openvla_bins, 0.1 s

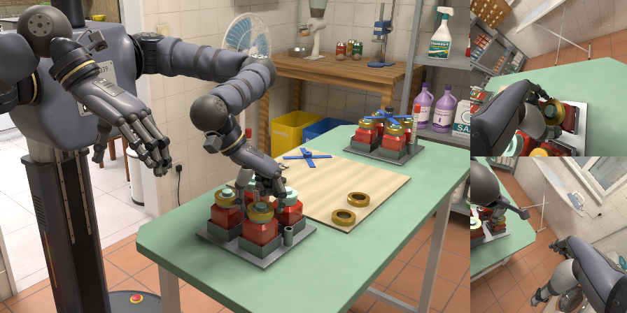R -164 5 681, 1 92 39, 96 9 -26, 96, tips 15 -12 123, 21 106 124, 4 106 125, -13 107 122, -28 104 102. L 53 104 897, 1 93 38, -100 -2 7, 41, tips 15 -8 125, 15 -86 126, 6 -43 74, -10 -41 66, -21 -40 59. Base. Camera 557, -1 -92 -39

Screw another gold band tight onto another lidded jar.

128 128 128 128 128 128 255 128 128 128 128 128 128 128 128 128 128 128 128 128 128 128 128 128 128 127 104 118 96 128 127 128 128 129 128 128 128 128 128 128 128 128 128 128 128 128 128
